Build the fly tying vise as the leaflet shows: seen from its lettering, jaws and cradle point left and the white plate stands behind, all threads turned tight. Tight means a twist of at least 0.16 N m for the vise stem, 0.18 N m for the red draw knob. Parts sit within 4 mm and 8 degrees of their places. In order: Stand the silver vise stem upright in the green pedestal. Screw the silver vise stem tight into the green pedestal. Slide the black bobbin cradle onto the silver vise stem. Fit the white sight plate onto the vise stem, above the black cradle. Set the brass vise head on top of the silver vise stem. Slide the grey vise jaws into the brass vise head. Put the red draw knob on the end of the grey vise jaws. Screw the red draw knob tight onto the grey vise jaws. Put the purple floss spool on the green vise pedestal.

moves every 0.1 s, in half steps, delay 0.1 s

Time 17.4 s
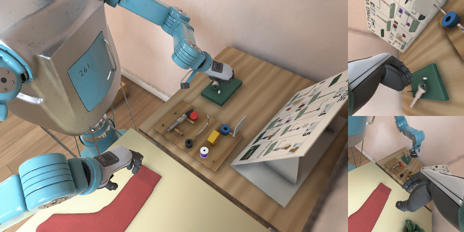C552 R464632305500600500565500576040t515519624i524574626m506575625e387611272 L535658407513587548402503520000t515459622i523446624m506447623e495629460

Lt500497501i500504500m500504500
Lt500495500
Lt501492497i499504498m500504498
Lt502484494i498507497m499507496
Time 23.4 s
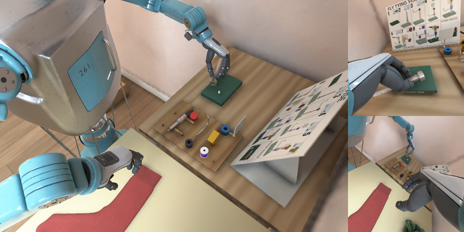C552 R464632305500600500565500576040t515519624i524574626m506575625e387611272 L533664422492591460404503526011t515468624i524444626m506441625e469630507

L499486482532506483500
L499488482532506483500
L499490482534506482500
L499490482534506482500
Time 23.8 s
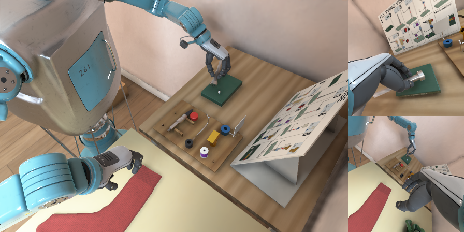C552 R464632305500600500565500576040t515519624i524574626m506575625e387611272 L533662420501598480405507531011t515468624i523444626m506441625e475631500

L499490482532504483500
L499492482532504483500
L497492482534506482500
L497494482534506482500
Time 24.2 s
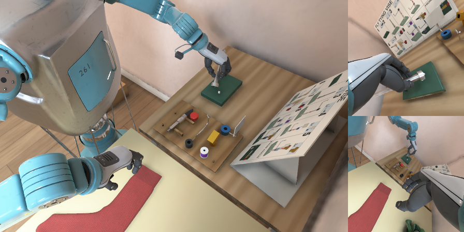C552 R464632305500600500565500576040t515519624i524574626m506575625e387611272 L534660416515599506408512537011t515468624i523444626m506441625e481633492

L499494482531506481500
L499496482532506483500
L499496482534506482500m500509496
L499498482534506482500
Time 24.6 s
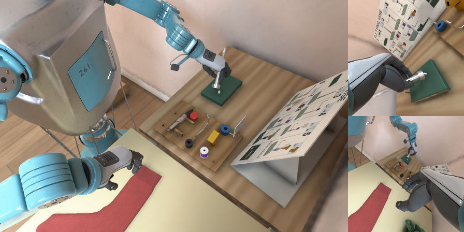C552 R464632305500600500565500576040t515519624i524574626m506575625e387611272 L534659414527593525411514544011t516468624i523444626m506441625e485634482

L497500482534506482500e520496460
L497500482532506483500
L499500482532506483500
L499502484532506483500
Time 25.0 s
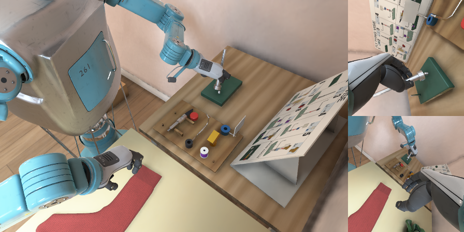C552 R464632305500600500565500576040t515519624i524574626m506575625e387611272 L534658411541578547415514552011t516468624i524444626m506441625e489634474

L497502484534506482500
L497502484533506480500
L499504484532506483500
L500504486528504485500
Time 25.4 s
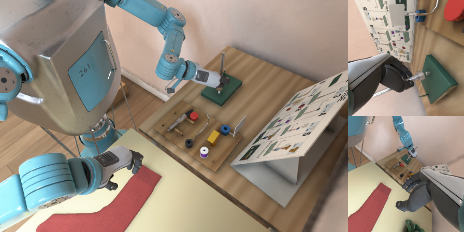C552 R464632305500600500565500576040t515519624i524574626m506575625e387611272 L534658408553558562419511558011t516468624i524444626m506441625e491634466

L500504490524504488500i497515494m499509497
L499502492519504491500
L499500496509502494500
hold
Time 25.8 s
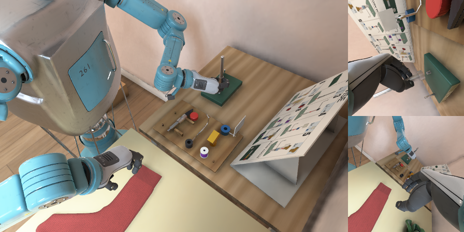C552 R464632305500600500565500576040t515519624i524574626m506575625e387611272 L534658406559543569422508562011t516468624i523444626m506441625e492634460

L500500500
hold
hold
L500502498503500504500
L499504496508500509500
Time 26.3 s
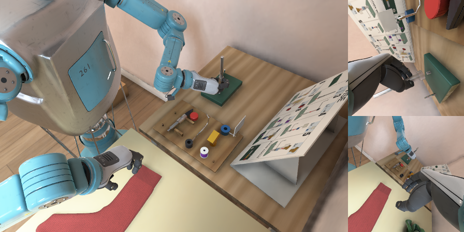C552 R464632305500600500565500576040t515519624i524574626m506575625e387611272 L534658406559543568422508562011t516468624i523444626m506441625e491634460

L499506496508500509500
L498510498505500505500
L498512500
L500512500e502498500
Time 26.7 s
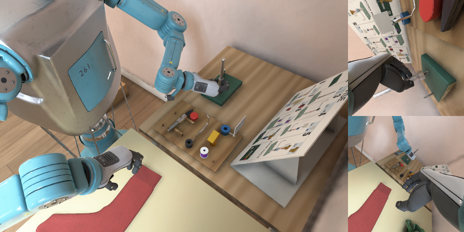C552 R464632305500600500565500576040t515519624i524574626m506575625e387611272 L534660405557543570422501562011t516468624i523444626m506441625e491634459

L500510500
L500510500
L498510500
L500508500
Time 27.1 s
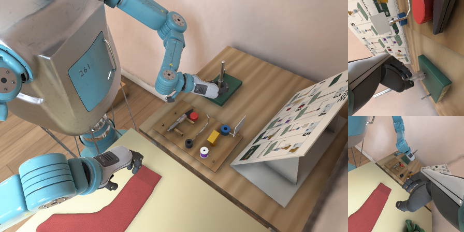C552 R464632305500600500565500576040t515519624i524574626m506575625e387611272 L534663406557543571422502562011t516468624i523444626m506441625e491634458

L500504500t502477491
L500504500
hold
L500500500
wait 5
Lt502481494i498512495m500506497
Lt501493498i499505498m500502499
Lt500501500i500499500m500499500
Lt500501500i500499500m500499500
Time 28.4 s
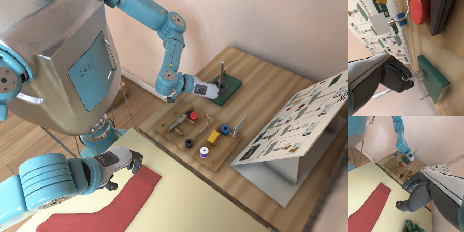C552 R464632305500600500565500576040t515519624i524574626m506575625e387611272 L534663406557543570422502562011t515469624i523444626m506441625e491635459

Lt500501500i500498500m500498500
Lt500502500i500498500m500498500
Lt500504500i500494500m500495500
Lt500507500i500490500m500493500
Lt500504500
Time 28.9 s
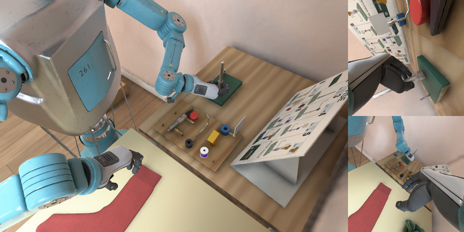C552 R464632305500600500565500576040t515519624i524574626m506575625e387611272 L534663406557543570422502562018t515472625i523440626m506438625e491635458

Lt500501500i500495500
Lt500498500
hold
hold
L500494502495500505500
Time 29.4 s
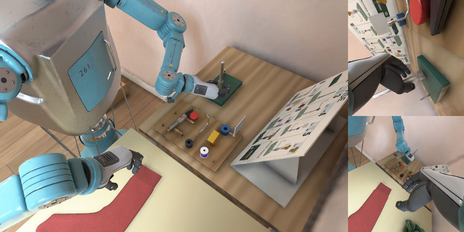C552 R464632305500600500565500576040t515519624i524574626m506575625e387611272 L534663406557543570422502562028t515474625i523432626m506432626e491635459

L502488502489500510500
L503480504482500515500
L503474504477498520500
L503468506471494523500
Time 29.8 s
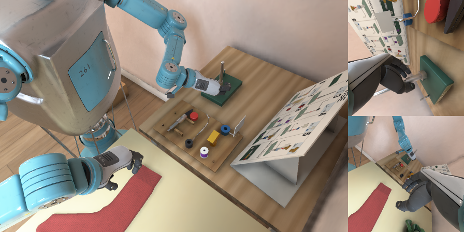C552 R464632305500600500565500576040t515519624i524574626m506575625e387611272 L534660406553554566422501562027t515474625i523432626m506432626e492634461

L505468505469488523500
L507470507462482526500
L509474509454476530500
L509476509444466531500
